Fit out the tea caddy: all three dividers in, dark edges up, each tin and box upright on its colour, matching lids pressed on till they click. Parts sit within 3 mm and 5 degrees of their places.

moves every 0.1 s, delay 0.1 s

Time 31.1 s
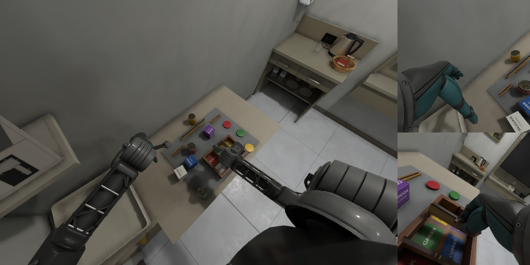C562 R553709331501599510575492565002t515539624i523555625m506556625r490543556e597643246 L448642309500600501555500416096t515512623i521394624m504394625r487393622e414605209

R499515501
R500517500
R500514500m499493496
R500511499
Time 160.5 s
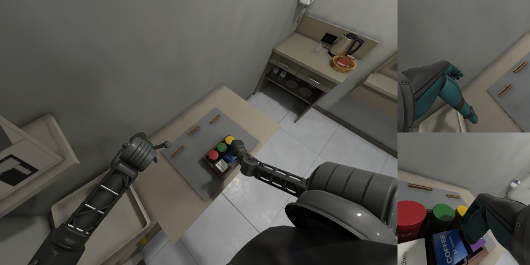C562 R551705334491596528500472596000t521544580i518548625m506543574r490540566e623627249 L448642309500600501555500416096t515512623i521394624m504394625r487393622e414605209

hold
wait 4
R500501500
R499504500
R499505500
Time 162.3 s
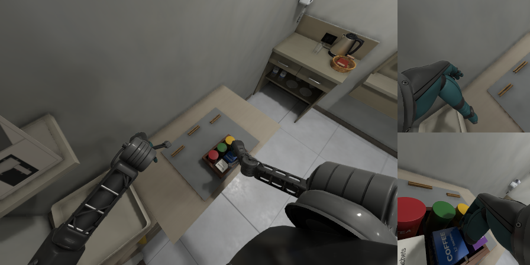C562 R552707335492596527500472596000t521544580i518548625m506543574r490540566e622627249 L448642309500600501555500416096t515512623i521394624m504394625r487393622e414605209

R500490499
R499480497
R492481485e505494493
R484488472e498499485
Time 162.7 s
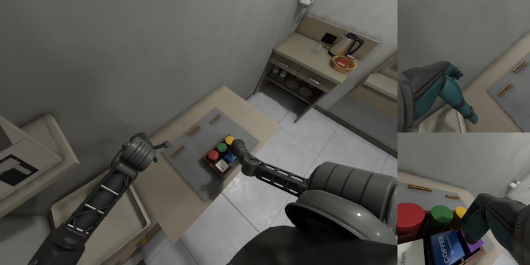C561 R552701333492596528500472596000t521544580i518548625m506543574r490540566e624625248 L448642309500600501555500416096t515512623i521394624m504394625r487393622e414605209

R480496464e493503479
R480501465e490506478
R485509476e489507485
R491516487e490507492
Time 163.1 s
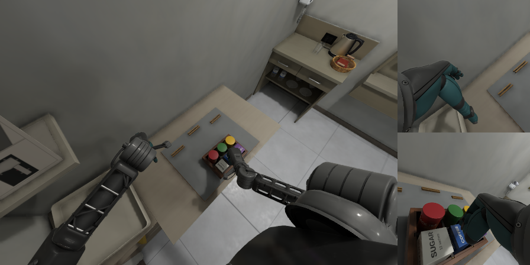C562 R544700320492596527500472596000t521544580i518548625m506543574r490540566e622626240 L448642309500600500555500416096t515512623i521394624m504394625r487393622e414605209

R496512495e494504497
R500505499e498501500
R501501500
hold
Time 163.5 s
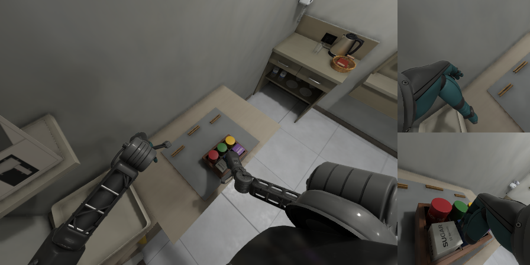C562 R542705317492596527500472596000t521544580i518548625m506543574r490540566e619628238 L448642309500600501555500416096t515512623i521394624m504394625r487393622e414605209

hold
R501503499
R502507499
R501507499
R500505500
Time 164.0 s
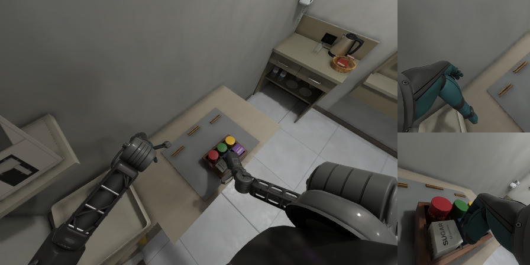C561 R542706317492596527500473596000t521544580i518548625m506543574r490540566e619628238 L448643309500600500555500416096t515512623i521394624m504394625r487393622e414605209

R501504500
hold
R502503500i499500500
hold
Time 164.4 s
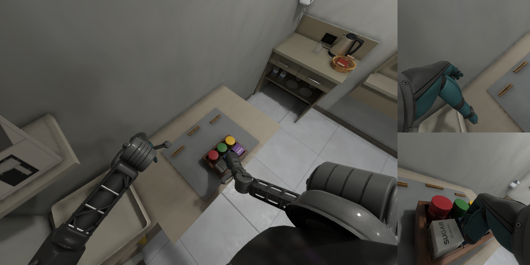C561 R542707317491596528500472596000t521544580i518548625m506543574r490540566e618629238 L448643309500600501555500416096t515512623i521394624m504394625r487393622e414605209

R502502500
R502502500
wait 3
R502492499
R501482496
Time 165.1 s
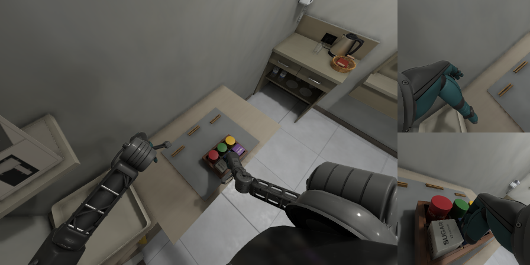C561 R543707317491596528500472596000t521544580i517547624m506543574r490540566e618629238 L448642309500600501555500416096t515512623i521394624m504394625r487393622e414605209

R495482484e504494491
R489489469e500495483
R486495460e495496477
R487501461500501501500e493497477
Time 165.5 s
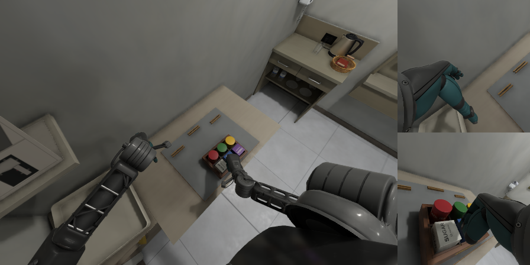C562 R537702311491596527499473596000t521544580i517548625m506543574r490540566e616627236 L444643309500600501555500417096t515512623i521394624m504394625r487393622e411606210

R490510473
R494516486501500500500
R498512495
R500505498
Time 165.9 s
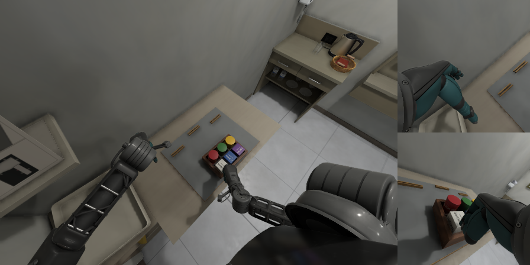C562 R536704298491596528500472596000t521544580i517548625m506543574r490540566e616626227 L448642309500600500555500416096t515512623i521394624m504394625r487393622e414605210

hold
hold
hold
R500502500499499500500
R500505499
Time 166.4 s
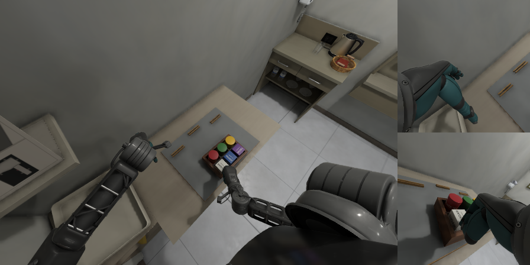C562 R536705297491596528500472596000t521544580i517548625m506543574r490540566e616626227 L448642309500600501555500416096t515512623i521394624m504394625r487393622e414605209

R500506499
R499505499
R500504500
R500503501
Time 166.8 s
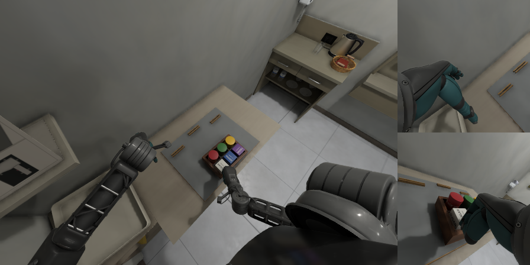C561 R536707297491596528499472596000t521544580i517548625m506543574r490540566e616627227 L448642309500600501555500416096t515512623i521394624m504394625r487393622e414605209

hold
R500502501
hold
Ri500501500
hold
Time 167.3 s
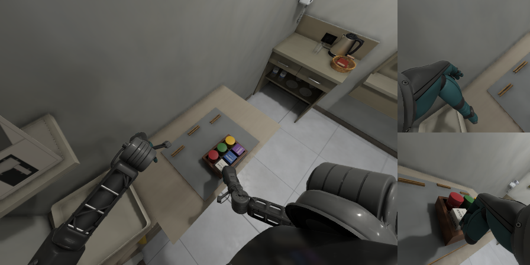C562 R536707297491596527499472596000t521544580i517547624m506543574r490540566e615627227 L448642309500600501555500416096t515512623i521394624m504394625r487393622e414605209

R500503500
Ri500500501
Ri500501501
Ri500499500
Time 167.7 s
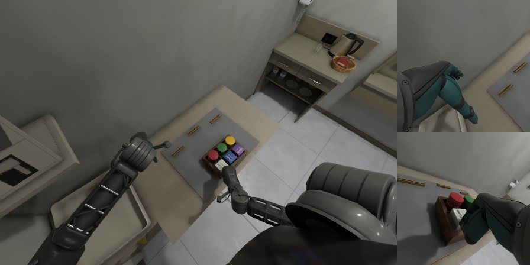C561 R536707298491596528499472596000t521544580i517547624m506543574r490540566e615627227 L448642309500600501555500416096t515512623i521394624m504394625r487393622e414605209

Ri499502501
hold
R501502500i499503501
R501502501
R500502502i499504501
R500503502
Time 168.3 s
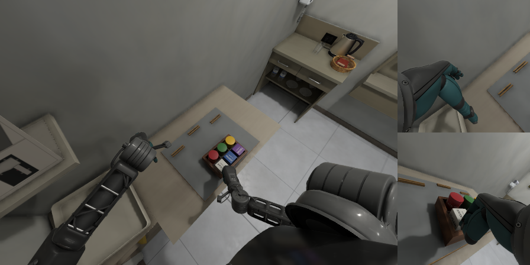C562 R536707298491596527499472596000t521544580i517546624m506543574r490540566e616627227 L448642309500600501555500416096t515512623i521394624m504394625r487393622e414605209

hold
R501502501
hold
Ri499505502
hold
Ri499506502
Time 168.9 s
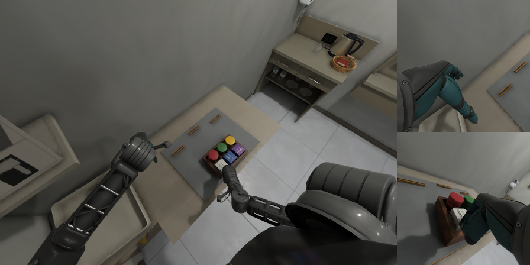C562 R536707298491596527499472596000t521544580i517546624m506543574r490540566e615627228 L448642309500600501555500416096t515512623i521394624m504394625r487393622e414605209

hold
hold
hold
R500501500i499504501
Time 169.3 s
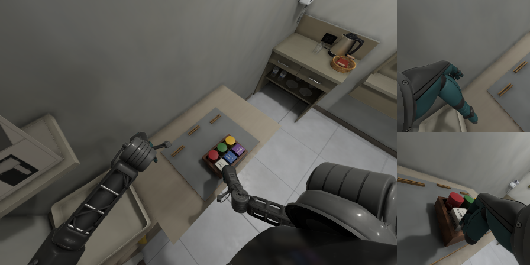C562 R536707298491596527499472596000t521544580i517548625m506543574r490540566e616627228 L448642309500600501555500416096t515512623i521394624m504394625r487393622e414605209

R500498500
R500489500
R501479499i500499500
R501476497i500499500
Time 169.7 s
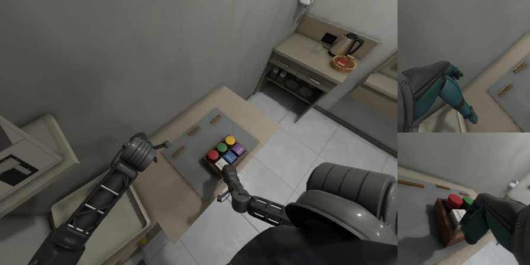C562 R536704298491596527499473596000t521544580i517550625m506543574r490540566e616627227 L448642309500600501555500416096t515512623i521394624m504394625r487393622e414605209

R500477497i500499500e508492499
R500486498
R500495499i500499500
hold
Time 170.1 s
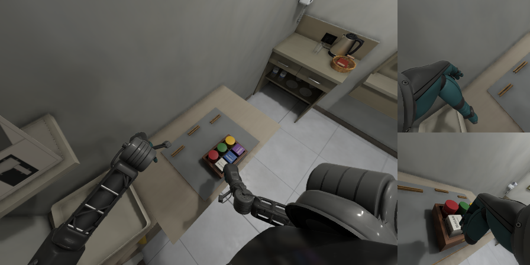C561 R536696297491596527499473596000t521544580i517548625m506543574r490540566e619623226 L448642309500600501555500416096t515512623i521394624m504394625r487393622e414605209

hold
hold
R500508507
R500514515
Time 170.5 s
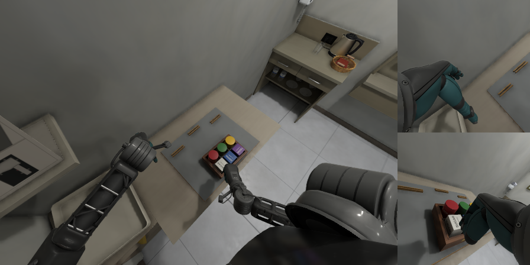C561 R536697297491596527499473596000t521544580i517547624m506543574r490540566e619623226 L448642309500600501555500416096t515512623i521394624m504394625r487393622e414605209

R501510528
R502504539
R502502545e498512528
R501503543e497511529
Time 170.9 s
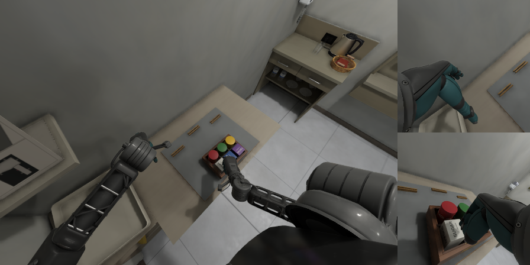C562 R537700311491596527499472596000t521544580i517547624m506543574r490540566e617628232 L448642309500600501555501416096t515512623i521394624m504394625r487393622e414605209

R501510531e494510521
R501517516e493508511
R500513505
hold
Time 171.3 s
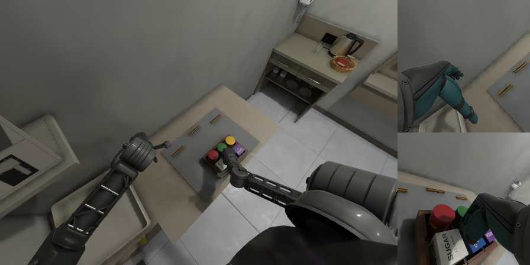C561 R537705322491596527499473596000t521544580i517547624m506543574r490540566e615632242 L448642308500600501555500416096t515512623i521394624m504394625r487393622e414605209

hold
R500500500
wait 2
R499502500
R498504499499501500500
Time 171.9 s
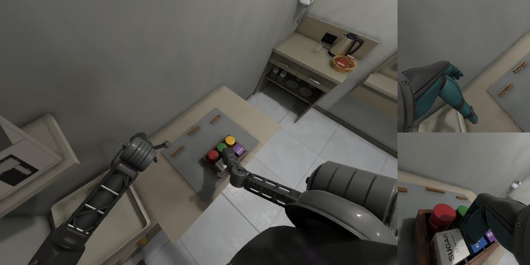C562 R537706323491596527500472596000t521544580i517547624m506543574r490540566e615632242 L448642309500600501555500416096t515512623i521394624m504394625r487393622e414605209

R498504499
R500504499
R501503499
R500501498
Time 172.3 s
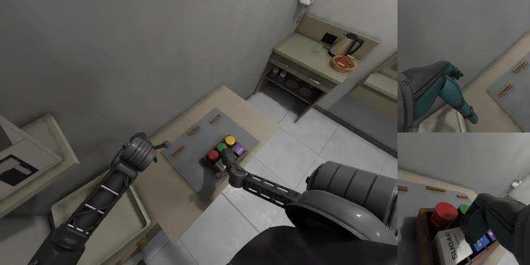C562 R537707322491596527500473596000t521544580i517547624m506543574r490540566e614633242 L448642309500600501555500416096t515512623i521394624m504394625r487393622e414605209

R500500498
R500500498
hold
hold
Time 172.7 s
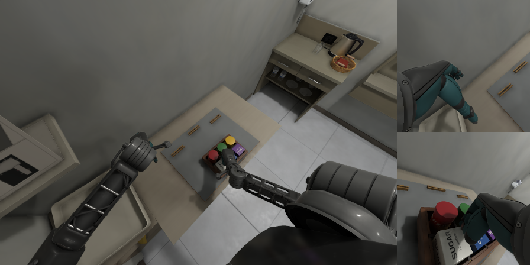C562 R537708321491596527500473596000t521544580i517547624m506543574r490540566e614633241 L448642309500600501555500416096t515512623i521394624m504394625r487393622e414605209

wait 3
R500499500
R500496501
R500487501
R501479500
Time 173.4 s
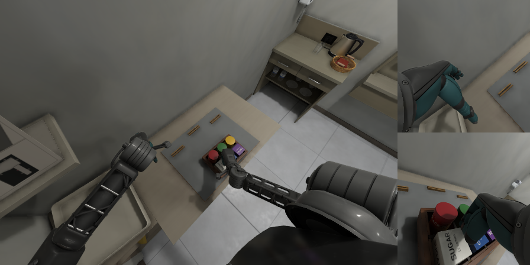C562 R537706322491596527500473596000t521544580i517547624m506543574r490540566e614633241 L448642309500600501555500416096t515512623i521394624m504394625r487393622e414605209

R501476501
R502477502e509493504
R502486501
R501495501
